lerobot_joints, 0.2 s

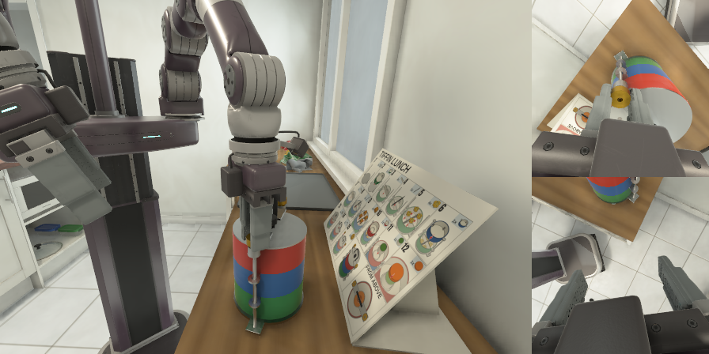R joints -4 18 36 82 33 44 -105, 479 -72 1142, 3 39 -92, 100 -9 0, 94. L joints -9 49 19 66 0 46 -91, 555 114 1051, 0 0 -100, -99 17 0, 25. Torso joints 884. Base. Camera 820 -72 1250, -75 59 -30, 61 79 1
{"right_j1.pos": -4.2, "right_j2.pos": 17.9, "right_j3.pos": 36.4, "right_j4.pos": 82.5, "right_j5.pos": 33.3, "right_j6.pos": 44.3, "right_j7.pos": -105.1, "right_grip.pos": 100, "left_j1.pos": -8.7, "left_j2.pos": 48.7, "left_j3.pos": 19.2, "left_j4.pos": 66.2, "left_j5.pos": -0.3, "left_j6.pos": 46.0, "left_j7.pos": -90.7, "left_grip.pos": 26, "t1.pos": 883.5, "forward.pos": 0.0, "left.pos": 0.0, "turn_left.pos": 0.0}

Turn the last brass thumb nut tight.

{"right_j1.pos": -4.2, "right_j2.pos": 17.8, "right_j3.pos": 36.4, "right_j4.pos": 82.5, "right_j5.pos": 33.3, "right_j6.pos": 44.3, "right_j7.pos": -105.1, "right_grip.pos": 100, "left_j1.pos": -8.8, "left_j2.pos": 48.7, "left_j3.pos": 19.2, "left_j4.pos": 66.3, "left_j5.pos": -0.3, "left_j6.pos": 46.0, "left_j7.pos": -94.1, "left_grip.pos": 21, "t1.pos": 883.5, "forward.pos": -0.1, "left.pos": 0.0, "turn_left.pos": 0.0}
